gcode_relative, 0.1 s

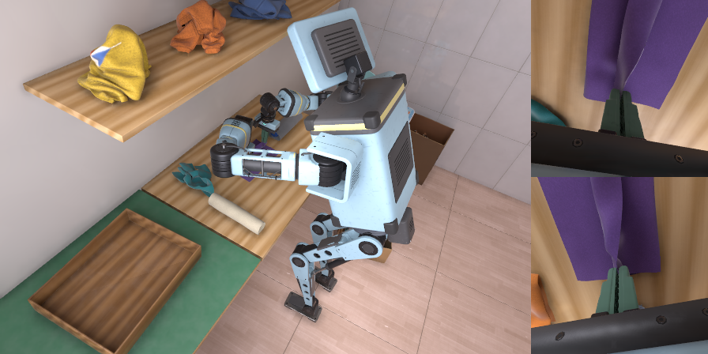R 482 -120 59, 2 0 -100, 100 2 2, 2. L 489 84 53, 1 1 -100, -100 -1 -1, 2. Base. Camera -139 1115 1149, 31 -65 -69, -85 -51 10

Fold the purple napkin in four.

T1 G91 G1 X-7.7 Y-0.3 Z-5.4 A0.0 B0.0 C0.0 S4.0
T2 G91 G1 X-6.2 Y0.9 Z-4.4 A0.3 B0.4 C-0.3 S5.0
